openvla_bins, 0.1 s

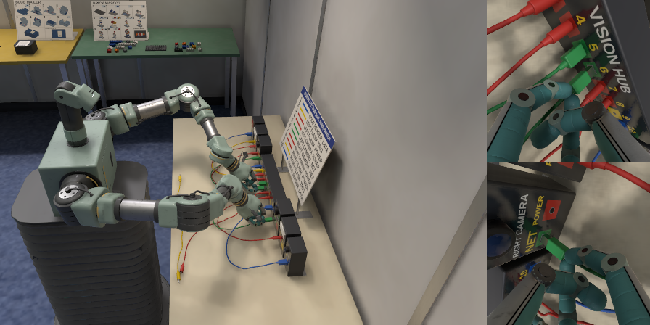R 74 219 1507, 54 55 63, -84 40 37, 14, tips 0 28 101, 4 2 143, -11 4 145. L 48 105 1656, 58 60 56, 81 -53 -27, 13, tips 0 -28 101, 8 0 144, -8 0 143. Base. Camera 1127, 4 -80 -60

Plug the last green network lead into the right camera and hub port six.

129 128 128 127 127 130 21 128 128 128 128 128 128 128 128 128 130 127 128 128 128 128 20 128 128 128 128 128 128 128 128 128 128 128 128
